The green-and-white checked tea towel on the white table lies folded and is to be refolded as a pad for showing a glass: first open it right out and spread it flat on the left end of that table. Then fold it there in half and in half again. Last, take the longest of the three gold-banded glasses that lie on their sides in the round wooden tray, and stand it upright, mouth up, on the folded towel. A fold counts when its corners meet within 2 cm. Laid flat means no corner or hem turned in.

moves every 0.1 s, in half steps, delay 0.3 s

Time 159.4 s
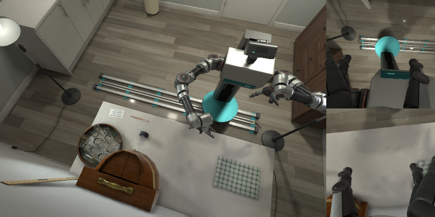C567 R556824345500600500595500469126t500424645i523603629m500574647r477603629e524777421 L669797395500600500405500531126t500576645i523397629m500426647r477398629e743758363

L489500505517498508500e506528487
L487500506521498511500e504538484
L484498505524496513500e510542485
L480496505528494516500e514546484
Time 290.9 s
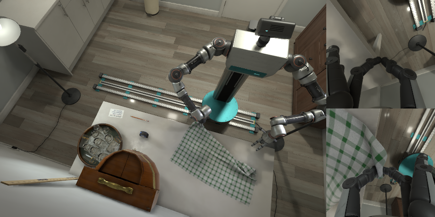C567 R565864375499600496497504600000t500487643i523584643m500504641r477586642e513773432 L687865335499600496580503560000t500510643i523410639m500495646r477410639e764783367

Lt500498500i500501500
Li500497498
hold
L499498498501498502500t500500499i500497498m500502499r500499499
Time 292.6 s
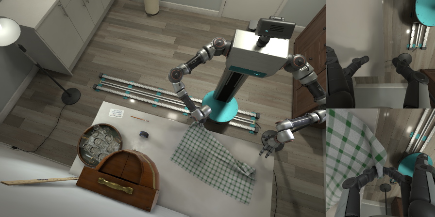C567 R565864375499600496497504600000t500487643i523584643m500504641r477586642e513774433 L686854325490600500539504592051t500536645i523400632m500466647r477402633e765780366

L496482474503466505500
L494484475503466505500r500496496
L492484472501466506500
L492486467500466507500r500494494
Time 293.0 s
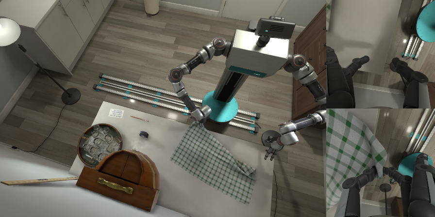C567 R565864375499600496497504600000t500487643i523584643m500504641r477586642e513774433 L686849319485599500511502599050t500535645i523401632m500467647r477402633e765778366

L491488466497468507500
L488492465494468506500
L486494462494466506500r500496496
L486496462495466508500
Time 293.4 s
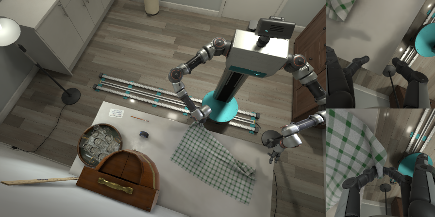C567 R565864375499600496497504600000t500487643i523585643m500504641r477586642e513774433 L684846313481598496484501599050t500535645i523401632m500467647r477402633e764779365

L486496462495466508500e486502492
L484496463494466506500
L483494461494466506500
L486496462494466506500r500496496
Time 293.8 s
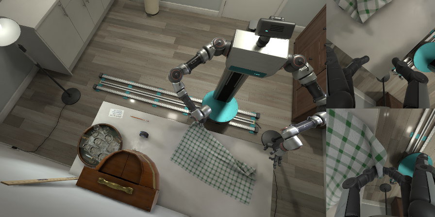C567 R565864375499600496497504600000t500487643i523585643m500504641r477586642e513774433 L682845305478597489463502593050t500535645i523401632m500467647r477401633e762780364

L485496460494468506500
L483498461495468508500
L483498461495466508500
L486496462494466506500r500496496
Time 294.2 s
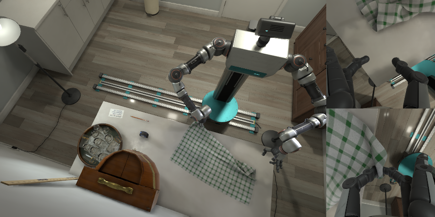C567 R565864375499600496497504600000t500487643i523585643m500504641r477586642e513774433 L678844296478595479440503580050t500535645i523401632m500467647r477402633e758781362

L484496463496466505500
L484496463496466505500e469504488
L485498464494470506500e472502489
L490498471496476505500r500494494
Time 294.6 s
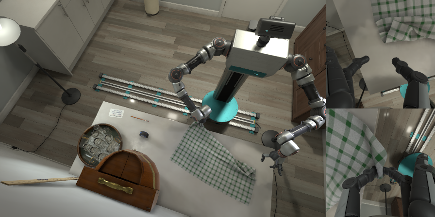C567 R565864375499600496497504600000t500487643i523585643m500504641r477586642e513774433 L675843287480593471421502562050t500535645i523401632m500467647r477402633e752784360

L493498481498484504500
L495498491498492501500r500496496
Lr500496496
hold
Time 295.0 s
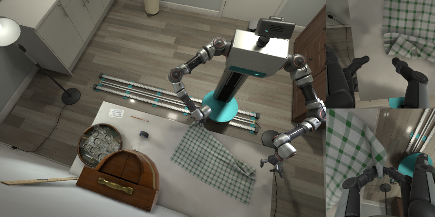C567 R565864375499600496497504600000t500487643i523585643m500504641r477587642e513774433 L672842280483592464409500542050t500535645i523401632m500467647r477402633e746785358

Lr500496496
L500500500500504500500t500503500m500497500
L497502502499510498500
L492504502500516496500
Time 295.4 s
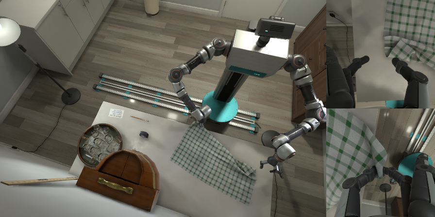C567 R565864375499600496497504600000t500487643i523585643m500504641r477587642e513774433 L672842278484592463408500539050t500535645i523401632m500467647r477402633e744785357

L489506505502524492500r500496496
L486506504503530489500
L486508504503532489500
L486508504501532490500
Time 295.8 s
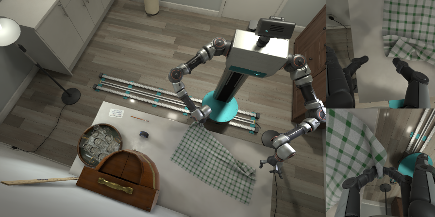C567 R565864375499600496497504600000t500487643i523585643m500504641r477587642e513774433 L671843279483592464411501545055t500537645i523401632m500465647r477402633e744785357

L486506504501532490500r500496496
L486506504501532490500
L484508505503532489500
L486508504503532489500e479488492
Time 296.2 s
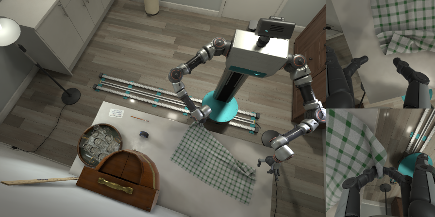C567 R565864375499600496497504600000t500487643i523585643m500504641r477587642e513774433 L667844280483594470427508567055t500537645i523401632m500464647r477402633e740783355

L484508505501532490500r500496496e478488490
L486506504501532490500
L486506504503532489500
L486508504503532489500
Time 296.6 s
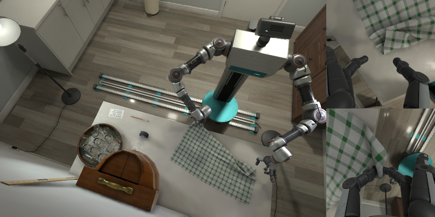C567 R565864375499600496497504600000t500487643i523585643m500504641r477587641e513774433 L665846281484596475444511582055t500537645i523401632m500464647r477402633e736782354

L486508504501532490500
L486508504501530490500r500496496
L488508503503530489500
L486510504501532490500
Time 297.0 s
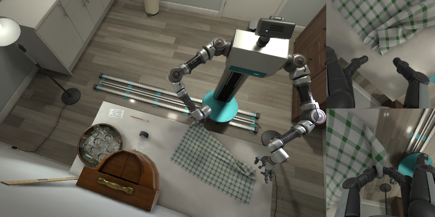C567 R565864375499600496497504600000t500487643i523585643m500504641r477587641e513774433 L661848282486597481470514594056t500537645i523401632m500464647r477403634e729781352

L483512503499532491500
L483516503499532491500
L485520502497532490500r500496497
L482522501495532491500
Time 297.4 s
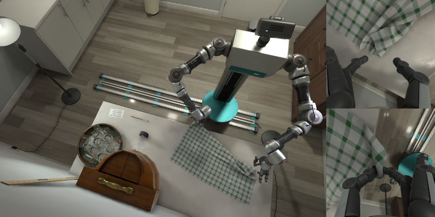C567 R565864375499600496497504600000t500487643i523585643m500504641r477587641e513774433 L658850283489598485495514599056t500537645i523401632m500464647r477403634e723781351

L482524501495532491500e477500500
L486522499496530493500r500496496
L490516499497522495500
L493512500498514497500r500496497
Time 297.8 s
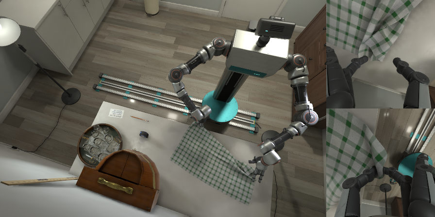C567 R565864375499600496497504600000t500487643i523585643m500504641r477587641e513774433 L655854283492599485517516597056t500537645i523401632m500464647r477402633e719782351

L496506500499508498500
hold
hold
L500508500500500500500
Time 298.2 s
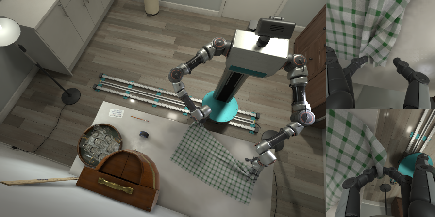C567 R565864375499600496497504600000t500487643i523585643m500504641r477587641e513773433 L652858283494599484535517592056t500538645i523401632m500464647r477400631e715782351

L500520500502502499500
L497532499503504498500
L495540499503506498500
L495536499502506499500
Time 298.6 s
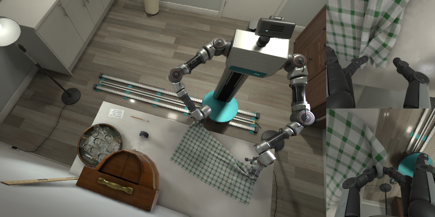C567 R565864375499600496497504600000t500487643i523585643m500504641r477587641e513773433 L652858283494599484536517592056t500537645i523401632m500464647r477397629e715783351

L497526499502504499500
L500512500
hold
hold
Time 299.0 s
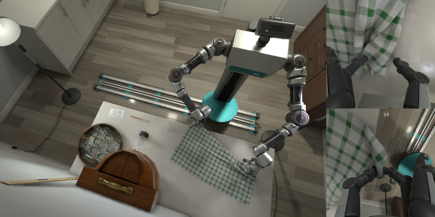C567 R565864375499600496497504600000t500487643i523585643m500504641r477587641e513773433 L651867283495599487540514591056t500538645i523401632m500464647r477397629e708787353

hold
Lt500495500i500497497m500505500
hold
Lt500495500m500505500
Lt500495500m500506500
Lt500495500m500506500
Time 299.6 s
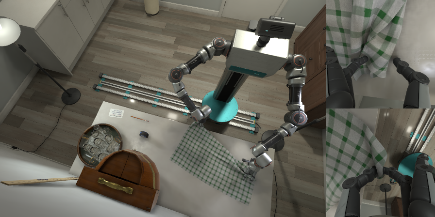C567 R565864375499600496497504600000t500487643i523585642m500504641r477587641e513773433 L651868283495599487540514590052t500536645i523401632m500466647r477397629e708787353

Lt500495500m500506500
Lt500495500m500506500
Lt500495500m500506500
Lt500495500m500506500
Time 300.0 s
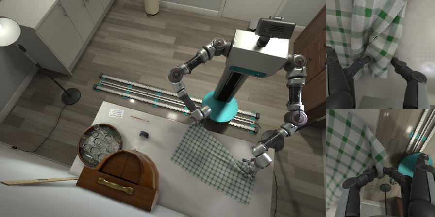C567 R565864375499600496497504600000t500487643i523585642m500504641r477587641e513773433 L651868283495599487540514590041t500531645i523401633m500472647r477397629e708787353

Lt500495500m500506500
Lt500495500m500506500
Lt500495500m500506500
Lt500495500m500506500
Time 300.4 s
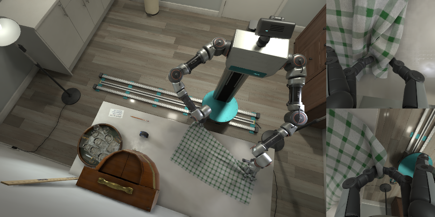C567 R565864375499600496497504600000t500487643i523585642m500504641r477587641e513773433 L651868283495599487540514590030t500526645i523401633m500478647r477397629e708787353

Lt500495500m500506500
Lt500495500m500506500
Lt500495500m500506499
Lt500495500m500507499
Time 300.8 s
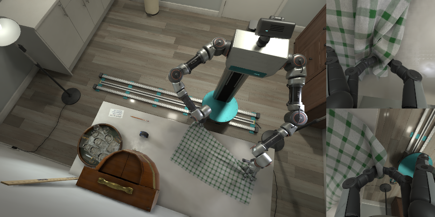C567 R565864375499600496497504600000t500487643i523585642m500504641r477587641e513773433 L651868283495599487540514590017t500521645i523401633m500485647r477397629e708787353

Lt500495500m500506500
Lt500495500m500505500
Lt500494500m500506500
Lm500507499
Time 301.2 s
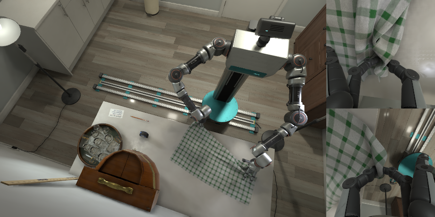C567 R565864375499600496497504600000t500487643i523585642m500504641r477587641e513773433 L651868283495599487540514590006t500516645i523401633m500492647r477397629e708787353

Lt500493499
Lt500492497m500512495r500501501
Lt500481491i500499499m500528484r500506505
Lt500473485i500502502m500540472
Lt500471483i500505504m500543468r500506505
Li500506504r500506505
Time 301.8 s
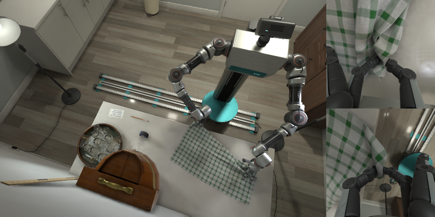C567 R565864375499600496497504600000t500487643i523585642m500504641r477587641e513773433 L651867283495599487540514590001t500512646i523401633m500493649r477397629e708787353

L500502500i500506504r500506505
Li500505504r500507505
Li500507504r500507504
Lr500506504
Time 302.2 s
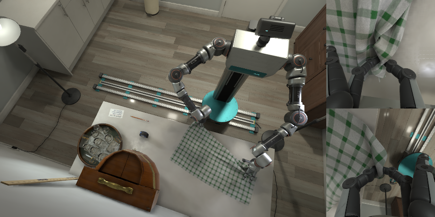C567 R565864375499600496497504600000t500487643i523586642m500504641r477587641e513774433 L651868283495599487540514590000t500511646i523406637m500494648r477404634e708787353

L500502500i500504502r500507504
Li500504502r500507504
Li500505502r500505503
Lr500504502
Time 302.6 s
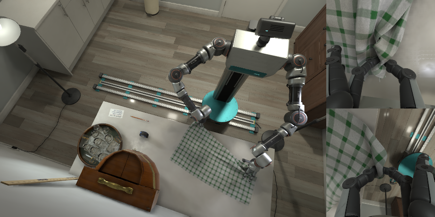C567 R565864375499600496497504600000t500487643i523586642m500504641r477587641e513773433 L651868283495599487540514590000t500511645i523414642m500494648r477412640e708787353

L500502500i500504502
Li500503501
Lr500502500
hold
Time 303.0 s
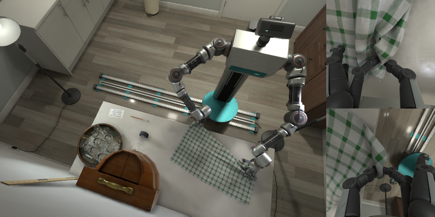C567 R565864375499600496497504600000t500487643i523586642m500504641r477587641e513773433 L651868283495599487540514590000t500511645i523420644m500494648r477419644e708787353

L500502500r500502501
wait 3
Lr500501500
hold
hold
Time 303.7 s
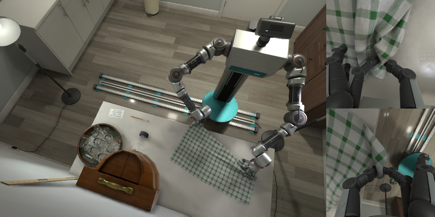C567 R565864375499600496497504600000t500487643i523586642m500504641r477587641e513773433 L651868283495599487540514590000t500511645i523423645m500494648r477423645e708787353

L505490504502502499500
L510478513503504501500
L516468523504506500500
L523466530505508497500
L528476539505510497500e555480495
L534492545505512497500
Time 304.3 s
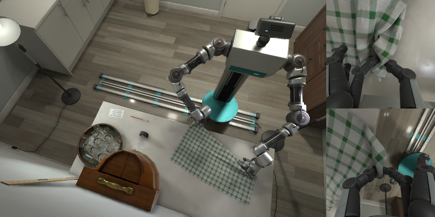C567 R565864375499600496497504600000t500487643i523586642m500504641r477587641e513774433 L653864286495599489543512590000t500511645i523423645m500494648r477423645e714785352

L535500546505514497500
L536502548505514497500
L536504548505512497500
L536504548508512498500
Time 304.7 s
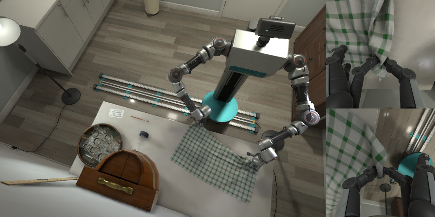C567 R565864375499600496497504600000t500487643i523586642m500504641r477587641e513773433 L659861294496600492550509586000t500511645i523423645m500494648r477423645e724783352

L535504546506514499500
L535504546505514497500e546492510
L536504548505514497500e543490509
L534502545505514497500
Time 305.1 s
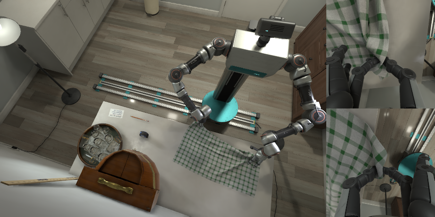C567 R565864375499600496497504600000t500487643i523586642m500504641r477587641e513773433 L667862305498600496558505581000t500511645i523423645m500494648r477423645e735783354

L529502536505510497500
L520502525503506498500
L511502514502504499500
hold
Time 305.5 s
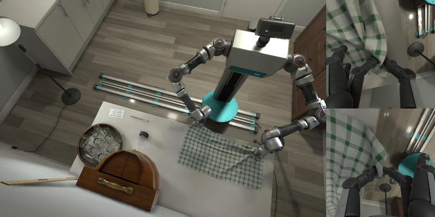C567 R565864375499600496497504600000t500487643i523586642m500504641r477587641e513774433 L675862316500600499567501574000t500511645i523423645m500494648r477423645e747781357

hold
hold
L503500510500498500500
L507502524500496500500
L512506539500492500500
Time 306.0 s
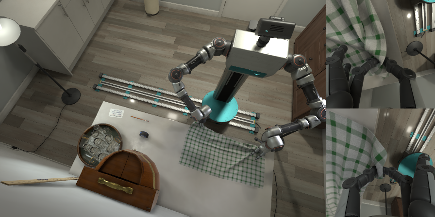C567 R565864375499600496497504600000t500487643i523586642m500504641r477587641e513774433 L677863318500600500568500573000t500511645i523423645m500494648r477423645e749781358

L514506550500490500500
L516508553502490499500
L515508552502490499500
L512506542500492500500
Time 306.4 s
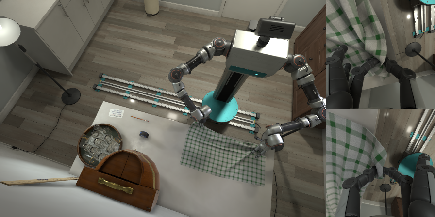C567 R565864375499600496497504600000t500487643i523586642m500504641r477587641e513774433 L678863322500600500566500575000t500511645i523423645m500494648r477423645e752782359

L509506530501494502500
L507502515
hold
hold
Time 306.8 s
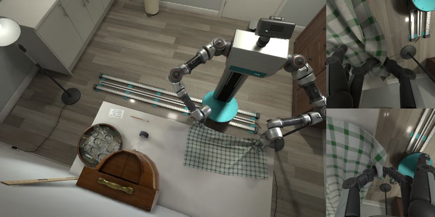C567 R565864375499600496497504600000t500487643i523586642m500504641r477587641e513774433 L681865334500600500560500580000t500511645i523423645m500494648r477423645e759783363

hold
Lt500473484i500499500m500541470r500499500
Lt500488492i500492497m500523484r500492496
Lt500515500i500483491m500488498r500483491
Lt500530500i500482489m500465499r500481489
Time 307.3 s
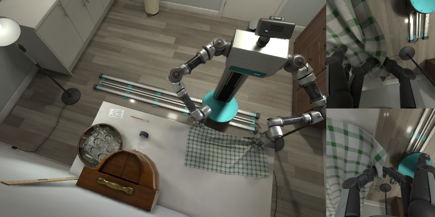C567 R565864375499600496497504600000t500487643i523587642m500504641r477587641e513774433 L682865335500600500559500581000t500511645i523423645m500494648r477423645e759783364

Lt500535500i500487491m500460499r500483488
Lt500527500i500490492m500468500r500490491
Lt500514499i500493494m500487499r500493494
Lt500505500r500496496
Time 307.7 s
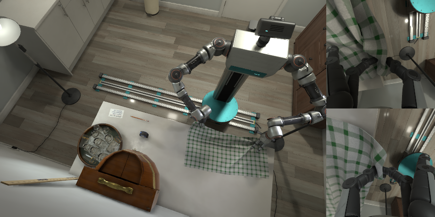C567 R565864375499600496497504600000t500487643i523587642m500504641r477587641e513774433 L682865335500600500559500581030t500526646i523406637m500478647r477405636e759783364

Lt500501500r500496496
hold
hold
hold
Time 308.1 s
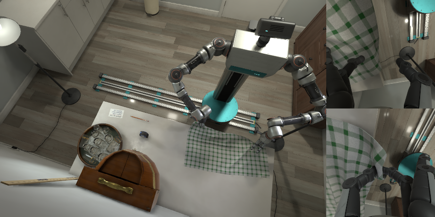C567 R565864375499600496497504600000t500487643i523587642m500504641r477587641e513774433 L682865335500600500559500581070t500545645i523398630m500457646r477399631e759783364

hold
hold
hold
hold
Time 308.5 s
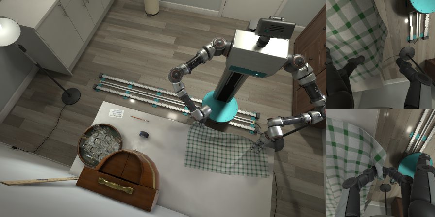C567 R565864375499600496497504600000t500487643i523587642m500504641r477587641e513774433 L682865335500600500559500581070t500545645i523398629m500457646r477398629e759783364

hold
hold
hold
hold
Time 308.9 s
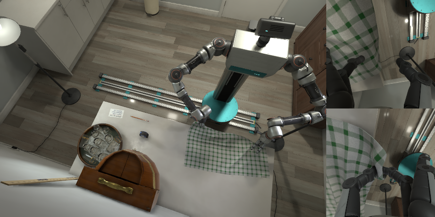C567 R565864375499600496497504600000t500487643i523587642m500504641r477587641e513774433 L682865335500600500559500581070t500545645i523398629m500457646r477398629e759783364

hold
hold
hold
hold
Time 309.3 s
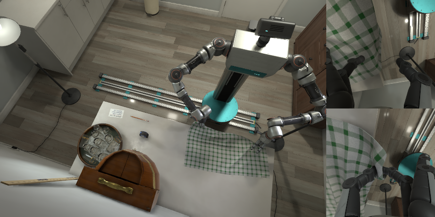C567 R565864375499600496497504600000t500487643i523587642m500504641r477587641e513774433 L682865335500600500559500581070t500545645i523398629m500457646r477398629e759783364

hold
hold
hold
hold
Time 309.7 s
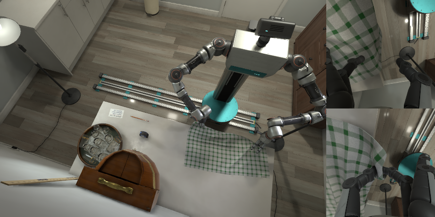C567 R565864375499600496497504600000t500487643i523587642m500504641r477587641e513774433 L682865335500600500559500581070t500545645i523398629m500457646r477398629e759783364

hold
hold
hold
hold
